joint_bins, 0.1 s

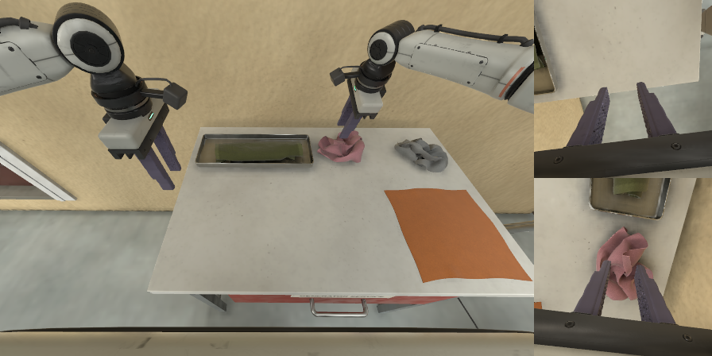R joints 94 30 -99 64 88 -73 -55, 651 -233 932, 25 0 -97, 97 0 25, 36. L joints 95 50 -88 111 95 -95 -29, 426 211 982, 0 0 -100, -100 0 0, 42. Torso joints 370. Base. Head 0 52. Camera 145 0 1332, 62 0 -79, 0 -100 0

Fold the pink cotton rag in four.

123 126 128 123 126 132 126 69 128 128 128 128 128 128 128 83 128 128 128 128 128 128
